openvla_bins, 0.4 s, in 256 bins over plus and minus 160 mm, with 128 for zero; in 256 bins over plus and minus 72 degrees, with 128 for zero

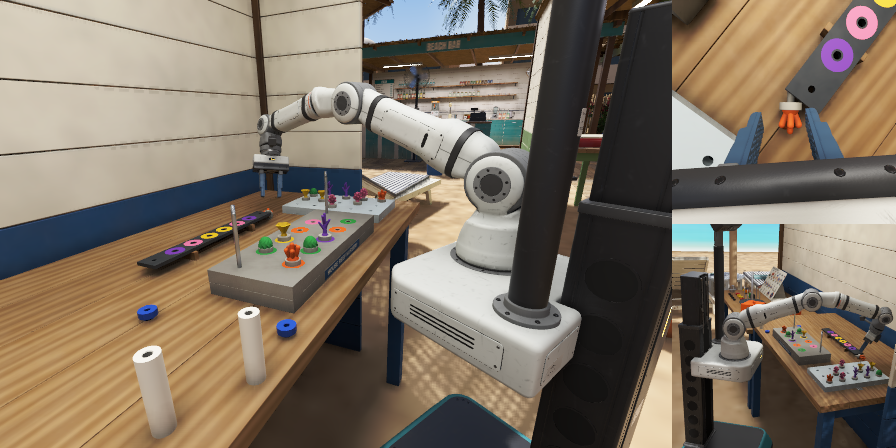R -208 -97 1077, 3 99 -12, -94 -1 -33, 42. Base. Camera 314, -2 -95 -31

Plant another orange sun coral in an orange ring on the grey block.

123 128 133 126 136 131 96 128 128 128
